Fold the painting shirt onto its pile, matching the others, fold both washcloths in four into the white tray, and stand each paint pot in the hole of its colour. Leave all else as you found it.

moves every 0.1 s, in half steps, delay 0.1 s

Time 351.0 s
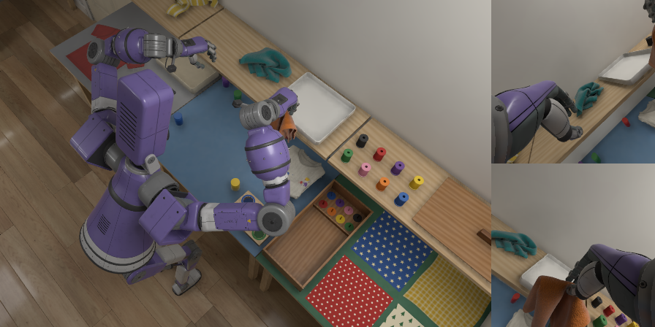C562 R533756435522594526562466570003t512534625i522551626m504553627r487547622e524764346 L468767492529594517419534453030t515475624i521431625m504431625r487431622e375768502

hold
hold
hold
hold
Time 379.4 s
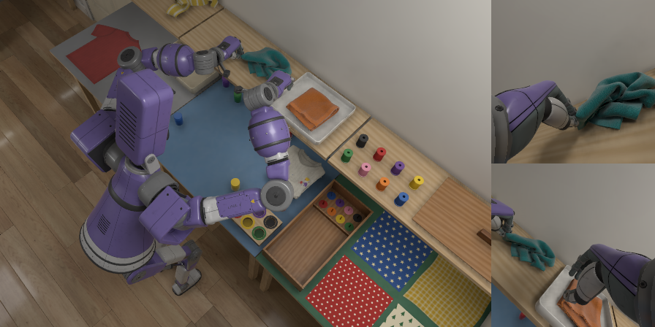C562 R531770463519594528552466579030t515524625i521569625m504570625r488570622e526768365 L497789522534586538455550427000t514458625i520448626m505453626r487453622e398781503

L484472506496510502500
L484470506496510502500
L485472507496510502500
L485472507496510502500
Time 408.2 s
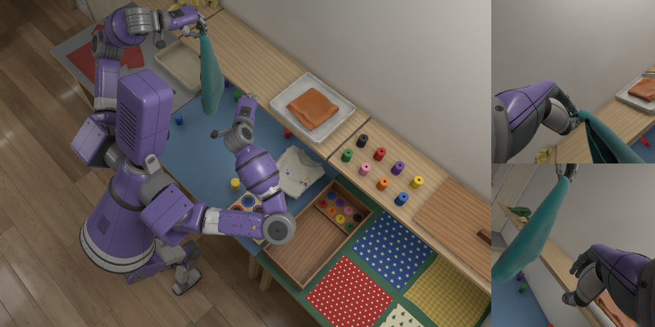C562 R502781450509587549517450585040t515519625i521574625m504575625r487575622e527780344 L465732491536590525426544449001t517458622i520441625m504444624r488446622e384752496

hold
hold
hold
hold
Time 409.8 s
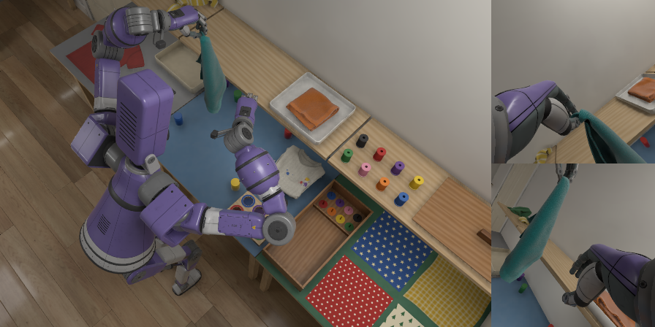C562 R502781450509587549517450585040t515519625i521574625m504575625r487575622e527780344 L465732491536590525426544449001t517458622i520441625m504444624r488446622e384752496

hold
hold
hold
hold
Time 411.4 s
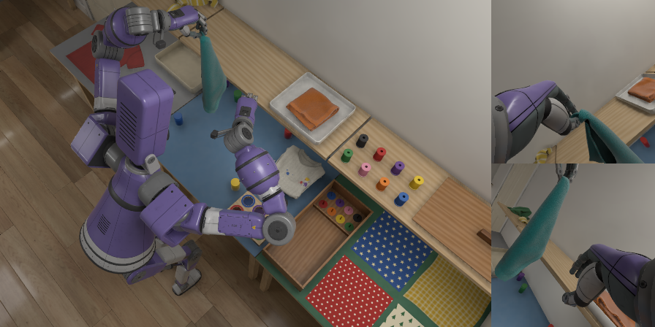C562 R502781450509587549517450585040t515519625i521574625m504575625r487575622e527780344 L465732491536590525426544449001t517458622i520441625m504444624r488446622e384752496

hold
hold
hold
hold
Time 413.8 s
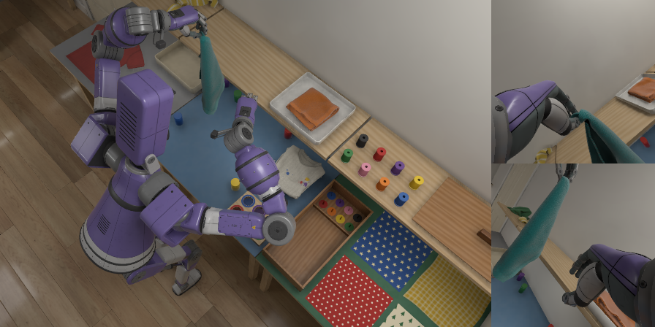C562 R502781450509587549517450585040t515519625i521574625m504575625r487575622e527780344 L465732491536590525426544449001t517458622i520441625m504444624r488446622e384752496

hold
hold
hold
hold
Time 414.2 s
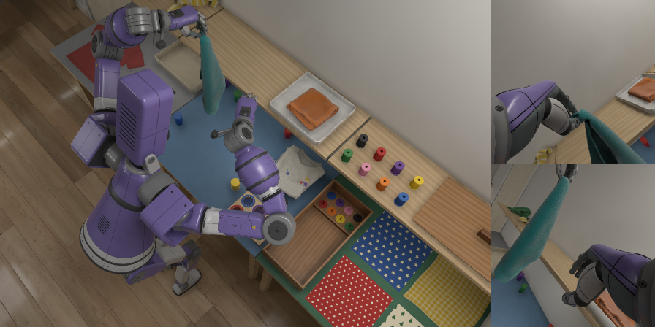C562 R502781450509587549517450585040t515519625i521574625m504575625r487575622e527780344 L465732491536590525426544449001t517458622i520441625m504444624r488446622e384752496

hold
hold
hold
hold
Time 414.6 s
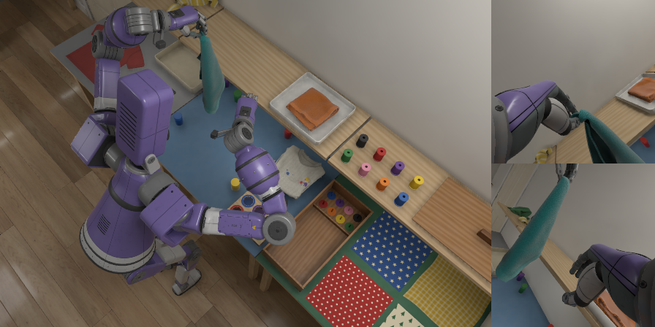C562 R502781450509587549517450585040t515519625i521574625m504575625r487575622e527780344 L465732491536590525426544449001t517458622i520441625m504444624r488446622e384752496

hold
hold
hold
hold
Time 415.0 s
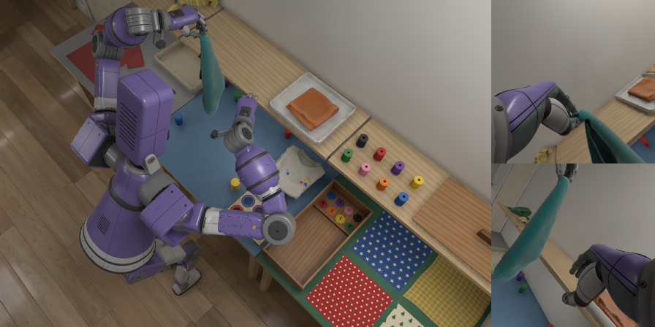C562 R502781450509587549517450585040t515519625i521574625m504575625r487575622e527780344 L465732491536590525426544449001t517458622i520441625m504444624r488446622e384752496

hold
hold
hold
hold
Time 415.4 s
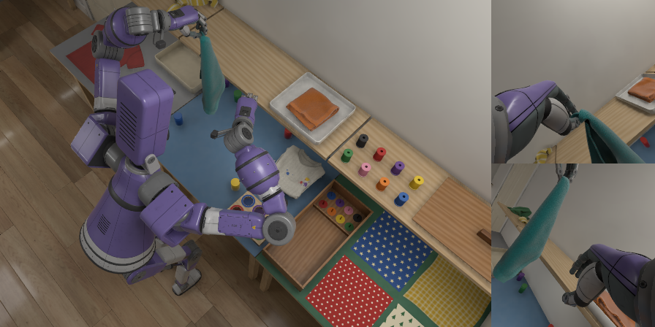C562 R502781450509587549517450585040t515519625i521574625m504575625r487575622e527780344 L465732491536590525426544449001t517458622i520441625m504444624r488446622e384752496

hold
hold
hold
hold
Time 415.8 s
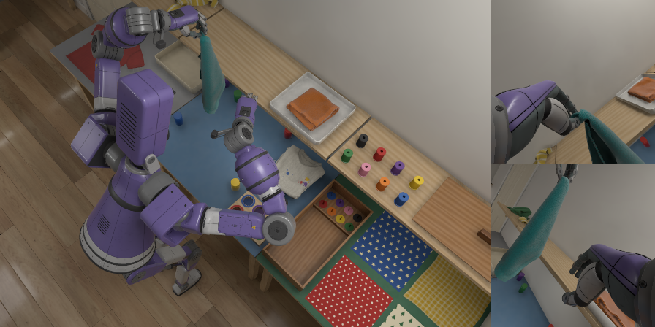C562 R502781450509587549517450585040t515519625i521574625m504575625r487575622e527780344 L465732491536590525426544449001t517458622i520441625m504444624r488446622e384752496

hold
hold
hold
hold
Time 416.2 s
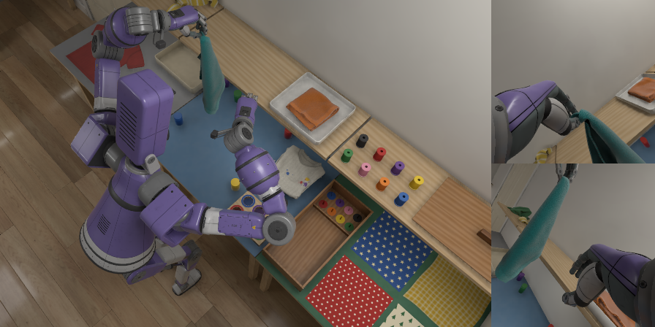C562 R502781450509587549517450585040t515519625i521574625m504575625r487575622e527780344 L465732491536590525426544449001t517458622i520441625m504444624r488446622e384752496

hold
hold
hold
hold
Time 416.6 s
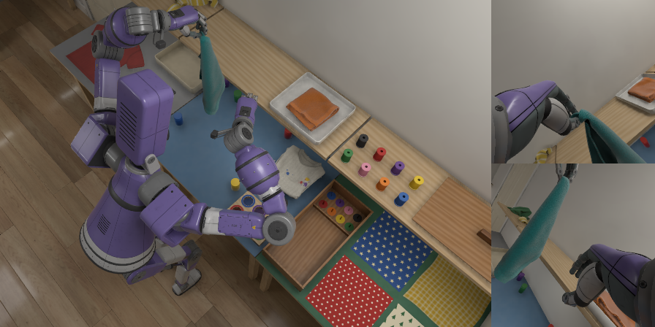C562 R502781450509587549517450585040t515519625i521574625m504575625r487575622e527780344 L465732491536590525426544449001t517458622i520441625m504444624r488446622e384752496

hold
hold
hold
hold
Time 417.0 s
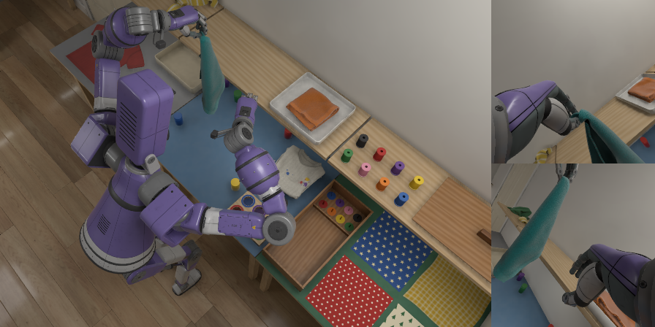C562 R502781450509587549517450585040t515519625i521574625m504575625r487575622e527780344 L465732491536590525426544449001t517458622i520441625m504444624r488446622e384752496

hold
hold
hold
hold
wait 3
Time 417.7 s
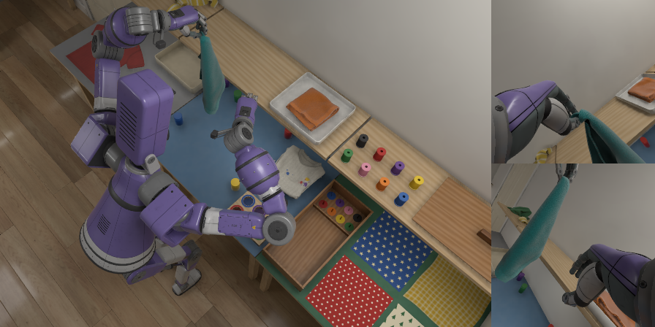C562 R502781450509587549517450585040t515519625i521574625m504575625r487575622e527780344 L465732491536590525426544449001t517458622i520441625m504444624r488446622e384752496

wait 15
R500498503500496500500t500498500i500502500m500501500r500502500 L500500500500504500500
R501496506500494500500m500502500 L498500499500510500500
R502496511497492500500r500502500 L498500499499516502500
R501494513497490500500 L500500497499522502500
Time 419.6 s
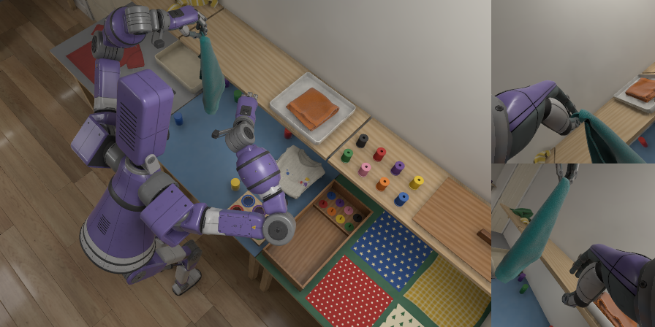C562 R502781450508587549514450585043t515518625i521576625m504576625r487576622e527780344 L465732490537590523423544453001t517458622i520441625m504444624r488446622e384753496

R502494514497488500500 L500502497499524502500
R502494514498490499500 L497502498500522500500
R500494514500490500500 L497502498499522502500
R500494514499488502500 L498502496499524502500
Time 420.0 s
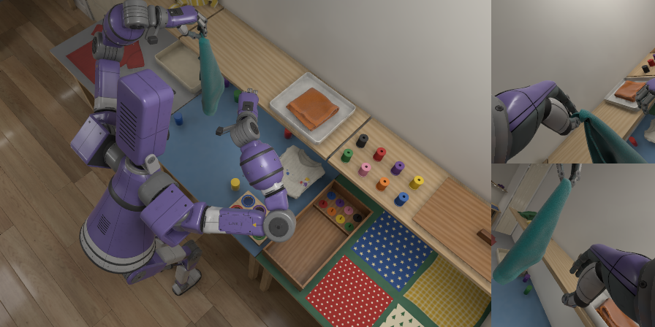C562 R502780453504588548508452587044t515518625i521576625m504577625r487577622e528780346 L465733490539590517416543465001t517458622i520441625m504444624r488446622e383756497

R502494514497488500500 L500502497499524502500
R502494514498490499500 L500502497499524502500
R500494514498490499500 L498502499499522502500
R500494514497490500500 L497502498500522503500
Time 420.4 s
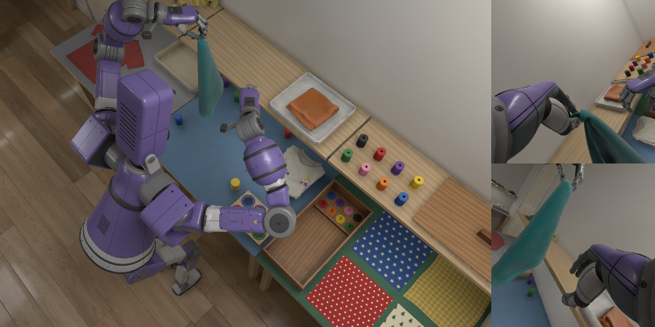C562 R502778456501588547501453588044t515518625i521576625m504577625r487577622e528780349 L465733489540591510411541480001t517458622i520441625m504444624r488446622e383758499

R498494516497488500500 L497502498500522500500
R498494516498488499500 L500502497499524502500
R500494514498490499500e500494517 L500502497499524502500
R500494514499490502500e500492514 L501502496500524503500
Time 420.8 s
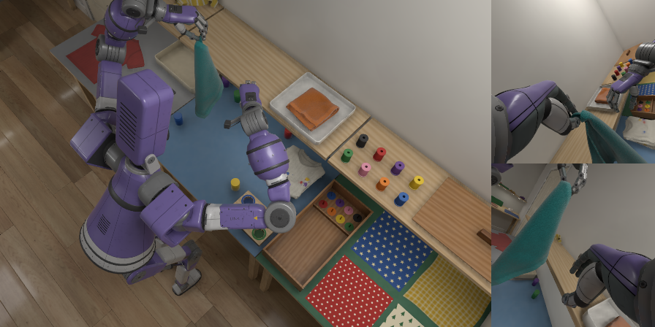C562 R502777459497589545494455589044t515518625i521576625m504577625r487577622e528780353 L464734488540592503409540494001t518458622i520441625m504444624r488446622e383761500

R500494514499490502500 L500502497499522502500
R498496516497490500500 L500502497499522502500
R497496518498488499500 L500502497499522502500e504502501
R498496516498488499500 L500504497502524501500
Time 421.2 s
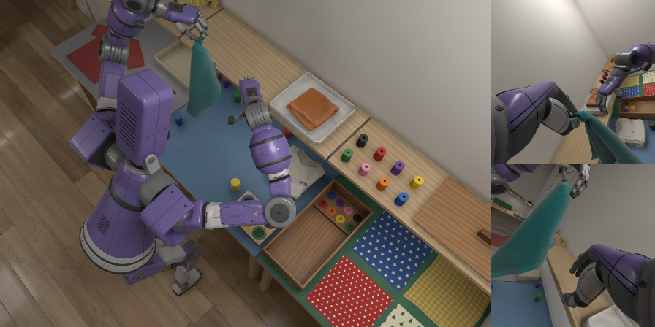C562 R501776462493590543487456589044t515518625i521576625m504577625r487577622e528778356 L464734487539592496408539509001t518458622i520441625m504444624r488446622e386762500

R497496515498490499500 L497502498502524501500
R497496515497490500500 L500504497500522503500
R497494518497490500500 L500502497499522502500
R497494518498490499500 L500502497500524500500
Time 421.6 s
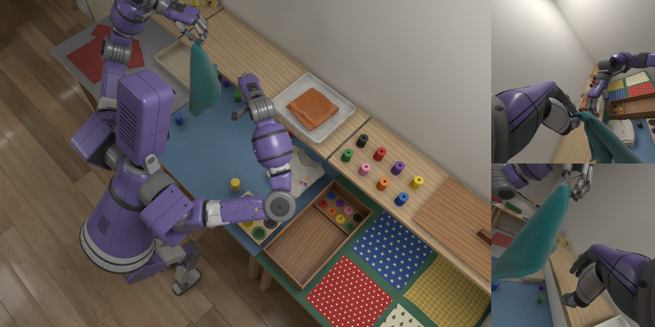C562 R500775466490590541480457588044t515518625i521576625m504577625r487577622e528778361 L464735486537593491411538524001t518458622i520441625m504444624r488446622e388763500

R496494517498490499500 L500502497502524501500
R496496517498490499500 L500502497500522503500
R496496517498488499500 L501502496500522503500
R496496517498488499500 L500504497502522501500
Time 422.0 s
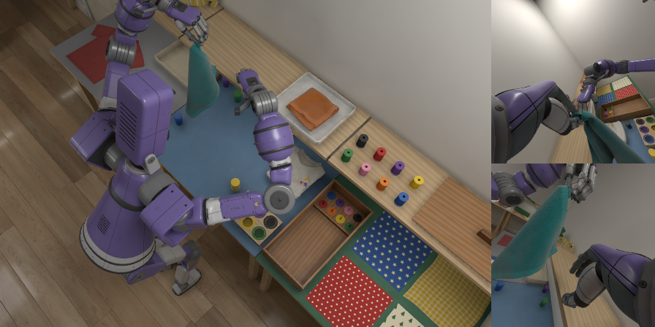C562 R500774469488591539473459587044t515518625i521576625m504577625r487577622e528778367 L463735485534593485415537539001t518458622i520441625m504445624r488447622e392763500

R494496518497490500500 L498504496502524501500
R494494518497490500500 L498504496502524501500
R494494518498490499500 L500502497500522503500
R494496518498490499500 L500504497500522503500
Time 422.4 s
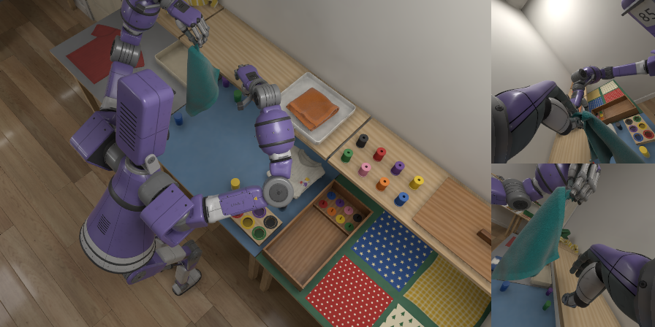C562 R499773472485592537466460585044t515518625i521576625m504577625r487577622e527778372 L463736484531593481423536553001t518459622i520441625m504445624r488446622e396763500

R494496518498490499500 L500502497500524503500
R494496518498490499500 L500504497502524501500
R493494517498490499500 L500502497500522500500
R493496517498490499500 L500504497500522500500
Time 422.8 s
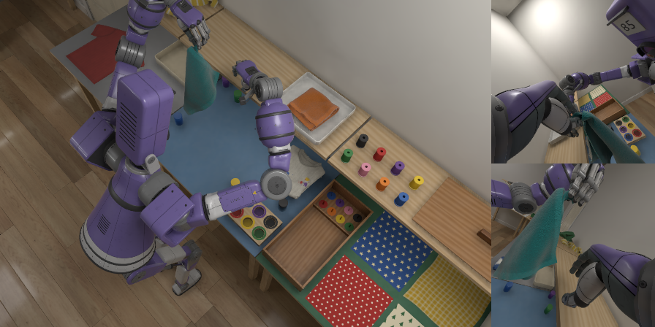C562 R497773476483592534460462583044t515518625i521576625m504577625r487577622e525777378 L463737484526594477432535565001t518459622i520441625m504445624r488447622e401762498

R494496515500490500500 L500504497500520503500
R496498512500494500500 L501502498500514503500
hold
L498500499500502500500
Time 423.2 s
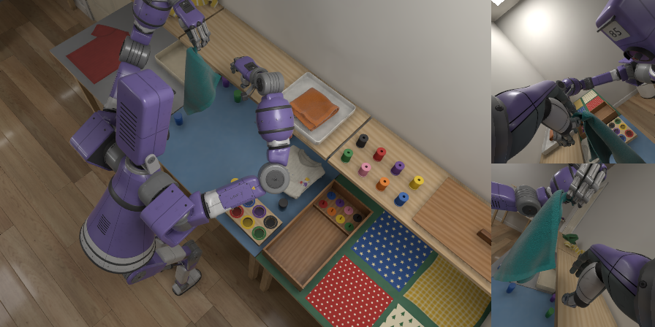C562 R496772479481593533455462581044t515518625i521576625m504577625r487577622e524777383 L463737483522594474440534572001t519459622i520441625m504445624r488446622e405761497

R500500500500500500500 L498500499
hold
hold
hold
hold
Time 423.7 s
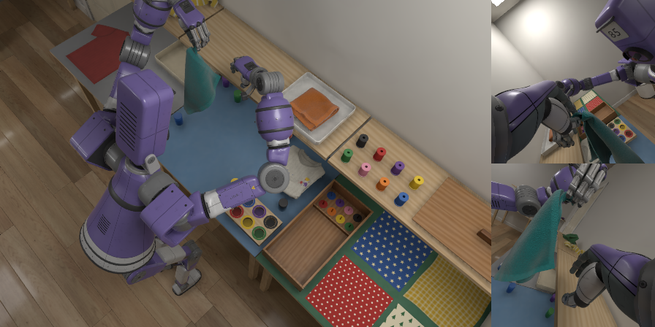C562 R496772479481593533455462581044t515518625i521576625m504577625r487577622e524777383 L463737483522594474440534573001t519459622i520441625m504445624r488446622e405761496

hold
hold
hold
hold
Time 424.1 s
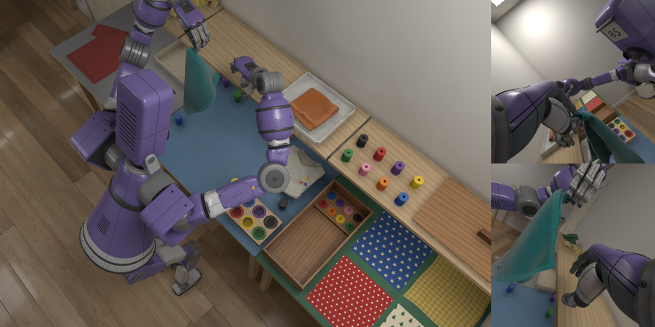C562 R496772479481593533455462581044t515518625i521576625m504577625r487577622e524777383 L463737483522594474440534573001t519459622i520441625m504445624r488446622e405761496

hold
hold
hold
hold
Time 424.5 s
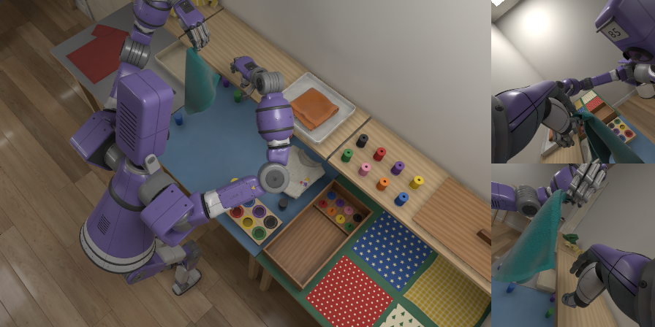C562 R496772479481593533455462581044t515518625i521576625m504577625r487577622e524777383 L463737483522594474440534573001t519459622i520441625m504445624r488446622e405761496

hold
hold
hold
hold
hold
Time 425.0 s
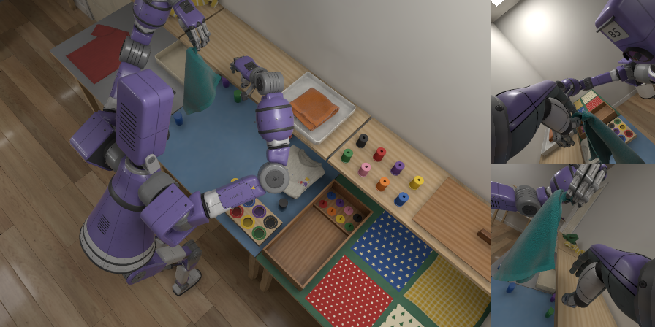C562 R496772479481593533455462581044t515518625i521576625m504577625r487577622e524777383 L463737483522594474440534573001t519459622i520441625m504445624r488446622e405761496

hold
hold
hold
hold
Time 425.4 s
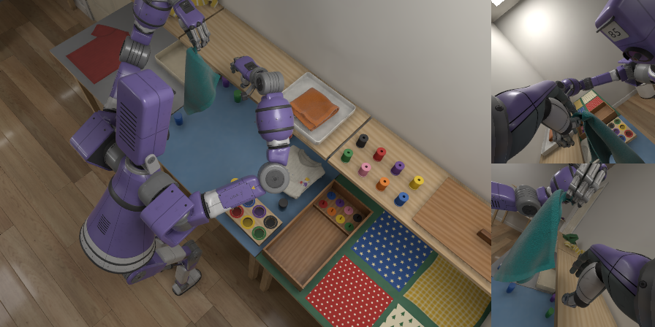C562 R496772479481593533455462581044t515518625i521576625m504577625r487577622e524777383 L463737483522594474440534573001t519459622i520441625m504445624r488446622e405761496

hold
hold
hold
hold
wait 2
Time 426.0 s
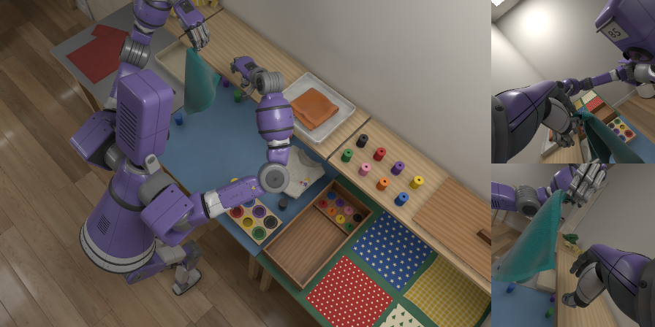C562 R496772479481593533455462581044t515518625i521576625m504577625r487577622e524777383 L463737483522594474440534573001t519459622i520441625m504445624r488446622e405761496

hold
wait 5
R499502509495498504500t500506500i500496500m500495500r500495500
R496506517488496506500i500495500
R491510526482496512500t500506500i500495500m500495500r500495500
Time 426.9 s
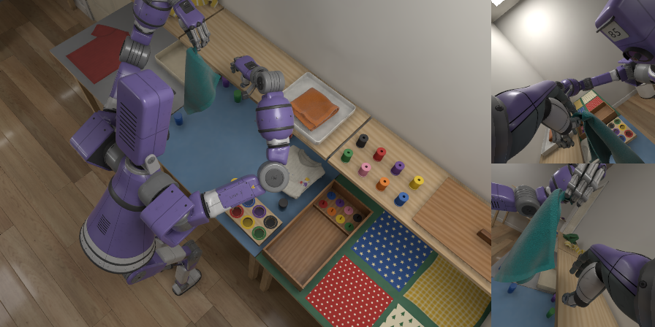C562 R496772480480593531455463582039t515520625i521574625m504574626r487574622e523776384 L463737483522594474440534573001t519459622i520441625m504445624r488446622e405761496

R488512531478494514500t500504500i500495500m500495500r500495500
R487514532477494515500t500503500i500499500m500499500
R485514531477494515500t501508498i500496499m500497499
R482514529477496515500t500502500i500499500m500499500
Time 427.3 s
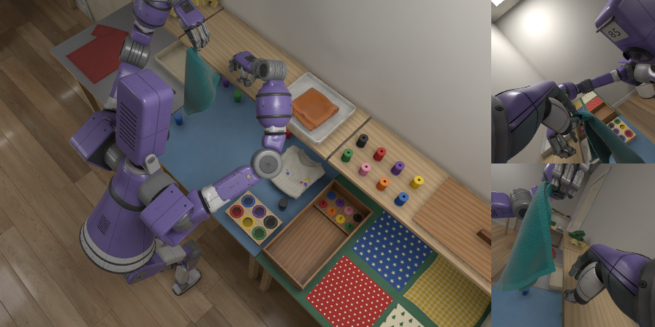C562 R493775485469594515455472585029t515525625i521570625m504570625r487569622e518775394 L463737483522594474440534573001t519459622i520441625m504445624r488446622e405761496

R479514527478496514500t500505499i500496500m500497500
R474514526481496513500t500498500i500501500m499500500
R471516526482496512500t500497500i500500501m500499500
R471516524482494512500i500501500
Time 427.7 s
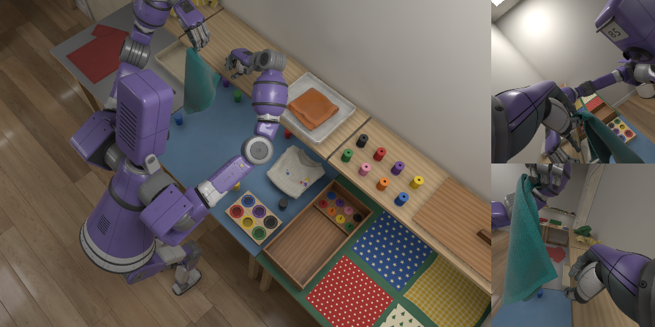C562 R488778490459591500455480587024t515529624i521567625m504568625r487568622e511773405 L463737483522594474440534573001t519459622i520441625m504445624r488446622e405761496

R476514517483496510500
R479508505487498508500
R481502492493498507500e504496498
R478498482e520502482
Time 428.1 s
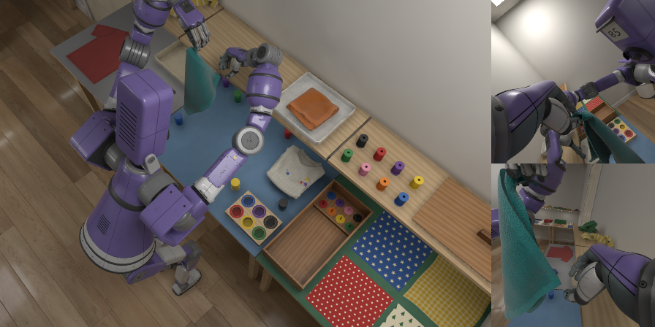C562 R483780492453588489454486587027t515526624i521568625m504568625r487568622e504772413 L462737483522594474440534573001t519459622i520441625m504445624r488446622e405761496

R476498475e531510470
R473498473e531514473
R473498476
R478498482
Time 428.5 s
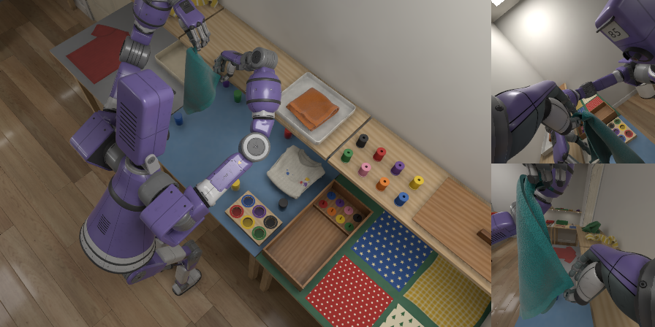C562 R477779487453587489453486587027t515526624i521568625m504567625r487568622e510774407 L463737483522594474440534572001t519459622i520441625m504445624r488446622e405761496

R483498486
R491498491
hold
hold
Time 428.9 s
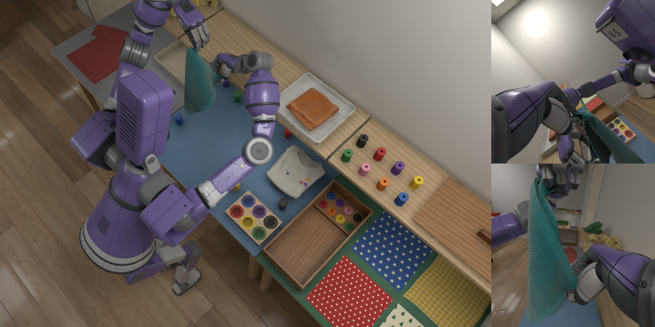C562 R475779485452587489453486587027t515526624i521568625m504567625r487568622e511775405 L463737483522594474440534573001t519459622i520441625m504445624r488446622e405761496

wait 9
Rt500501500i500499500m500498500r500498500
R498502499m500499500r500494500
Rt500507499i500497499m500498499
R500502497t500504500i500496500m500496500
Rm500495500r500497500
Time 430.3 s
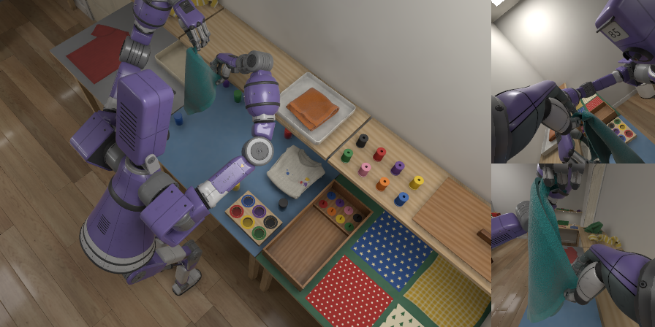C562 R475779485452587489453486587024t515527624i521566625m504566625r487564622e511775405 L463737483522594474440534573001t519459622i520441625m504445624r488446622e405761496

Rt500502501r500495500
Rt500503500i500496500m500495500r500495500
Rt500504500i500496500m500495500r500495500
Rt500504500i500496500m500495500r500495500
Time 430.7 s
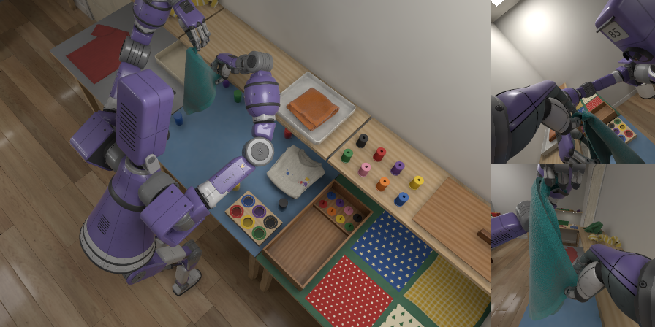C562 R475779485452587489453486587015t515532624i521563625m504561625r487559622e512775405 L463737483522594474440534573001t519459622i520441625m504445624r488446622e405761496

Rt500504500i500496500m500495500r500495500
Rt500504500i500496500m500495500r500495500
Rt500504500i500496500m500495500r500494500
Rt500504500i500495500m500495500r500494500
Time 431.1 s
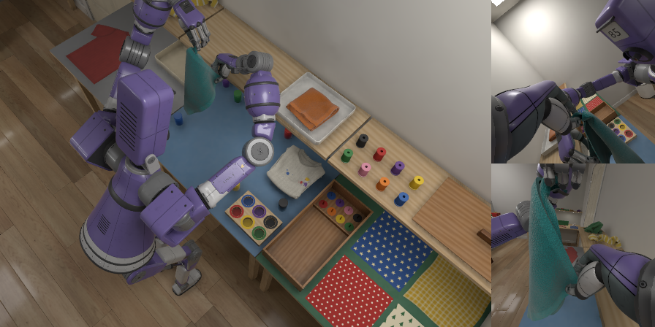C562 R475779485452587489453486587004t515537624i521557625m504554625r487552622e512775405 L463737483522594474440534573001t519459622i520441625m504445624r488446622e405761496

Rt500504500i500495500m500495500
Rt500505500i500495500m500495500
Rt500507499i500494499m500495499
Rt500504499i500493498
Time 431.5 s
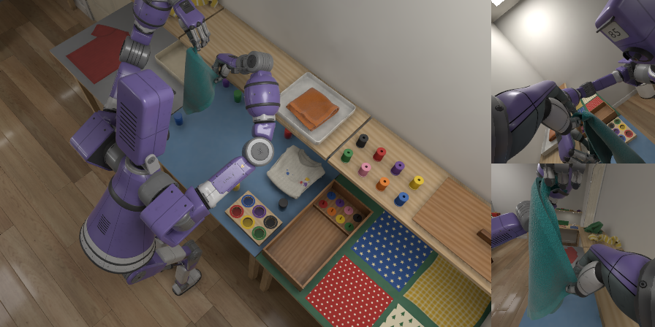C562 R475779485452587489453486587001t515537625i521554626m504551626r487547622e512775405 L463737483522594474440534573001t519459622i520441625m504445624r488446622e405761496

Rt500509497i500495498
Rt501516495i499492497m500494497
Rt502522492i499490496m500493496
hold
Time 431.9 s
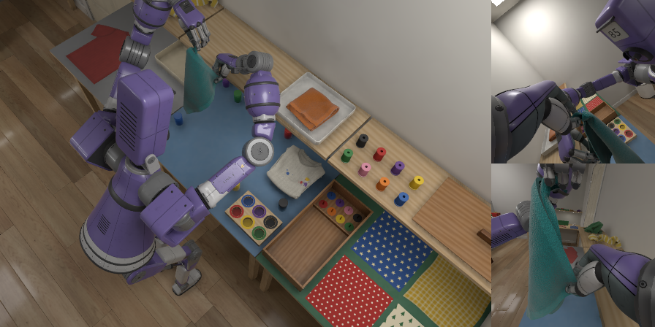C562 R475779485452587489453486587000t515537625i521552626m504550627r487547622e512775405 L463737483522594474440534573001t519459622i520441625m504445624r488446622e405761496

hold
Ri498489496
hold
hold
hold
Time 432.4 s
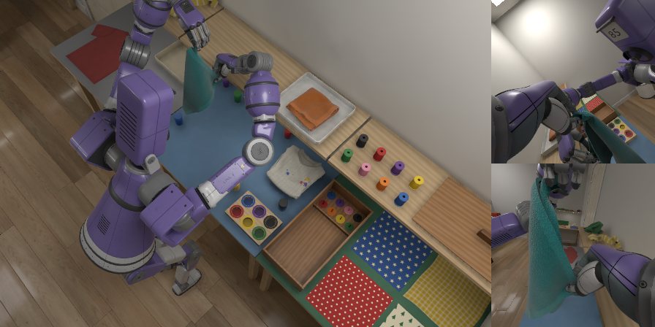C562 R475779485452587489453486587000t515538625i521552626m503549626r487547622e512775405 L463737483522594474440534573001t519459622i520441625m504445624r488446622e405761496

hold
hold
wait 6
R502498497501504498500 L497502500500496500500
R507496493502508497500 L496504502500490500500
